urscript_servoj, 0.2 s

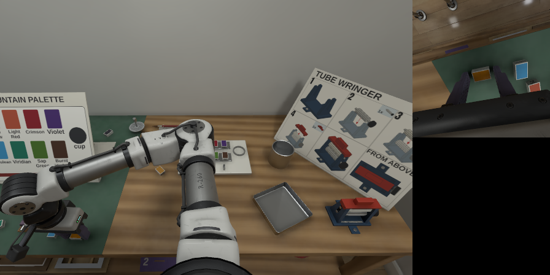R joints 1 83 -94 120 82 -91 120, 461 360 19, 1 0 -100, 3 100 0, 45. Torso joints 660. Base. Head 0 45. Camera 251 0 604, 71 0 -71, 0 -100 0
servoj([0.0248, 1.4520, -1.6337, 2.0876, 1.4246, -1.5808, 2.1004])
rq_move(150)
set_torso([0.660])
set_base([0.000, 0.000, 0.0000])
set_head([0.0001, 0.7837])

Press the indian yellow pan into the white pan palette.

rq_move(235)
set_base([0.000, 0.000, -0.0001])
